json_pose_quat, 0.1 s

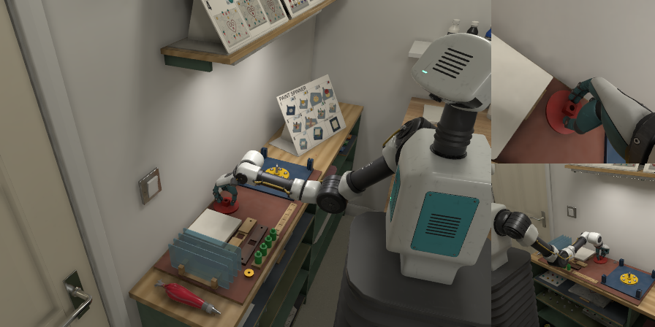R 610 -355 40, 0 0 -100, 98 -18 0, 38, tips 15 20 124, 24 74 125, 6 74 125, -10 40 66, -21 39 59. Base. Camera 192 762 970, 24 -81 -54, -96 -28 -1
{"arm": {"position": [0.610, -0.355, 0.040], "rotation": [0.000, -0.768, -0.640, -0.001], "gripper": 0.038, "thumb": [0.015, 0.020, 0.124], "index": [0.024, 0.074, 0.125], "middle": [0.006, 0.074, 0.125], "ring": [-0.010, 0.040, 0.066], "little": [-0.021, 0.039, 0.059]}, "base": [0.000, 0.000, 0.000]}

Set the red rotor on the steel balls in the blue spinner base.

{"arm": {"rotation": [0.000, -0.768, -0.640, -0.002], "gripper": 0.036, "thumb": [0.015, 0.022, 0.124], "index": [0.024, 0.072, 0.125], "middle": [0.006, 0.071, 0.125], "little": [-0.021, 0.039, 0.060]}}
